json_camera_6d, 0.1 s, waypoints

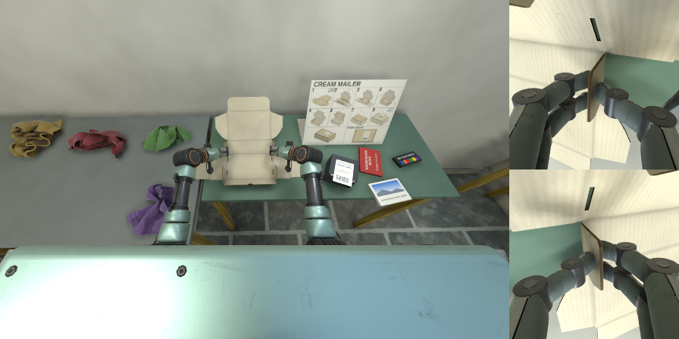R 97 -95 804, -40 -21 89, -92 11 -38, 0, tips 0 -6 145, 12 9 145, -12 8 147. L -147 -90 802, 37 -23 90, -93 -8 37, 0, tips 0 7 145, 12 -7 146, -12 -7 147. Base. Head 0 60. Camera 711, 0 -50 -87
{"right": {"position": [0.097, -0.095, 0.804], "rotation": [0.016, 0.972, 0.236, -0.917, 0.109, -0.384], "gripper": 0.000, "thumb": [0.000, -0.006, 0.145], "index": [0.012, 0.009, 0.145], "middle": [-0.012, 0.008, 0.147]}, "left": {"position": [-0.147, -0.090, 0.802], "rotation": [0.014, 0.971, 0.239, -0.927, -0.077, 0.367], "gripper": 0.000, "thumb": [0.000, 0.007, 0.145], "index": [0.012, -0.007, 0.146], "middle": [-0.012, -0.007, 0.147]}, "base": [0.000, 0.000, 0.000], "head": [0.000, 1.047]}

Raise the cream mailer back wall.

{"right": {"position": [0.095, -0.089, 0.810], "rotation": [0.035, 0.958, 0.284, -0.905, 0.151, -0.398], "gripper": 0.000, "thumb": [0.000, 0.017, 0.130], "index": [0.012, -0.008, 0.138], "middle": [-0.012, -0.013, 0.136]}, "left": {"position": [-0.148, -0.082, 0.807], "rotation": [0.004, 0.959, 0.283, -0.922, -0.106, 0.372], "gripper": 0.000, "thumb": [0.000, -0.017, 0.130], "index": [0.012, 0.011, 0.137], "middle": [-0.012, 0.012, 0.137]}, "base": [0.000, 0.000, 0.000], "head": [0.000, 1.046]}
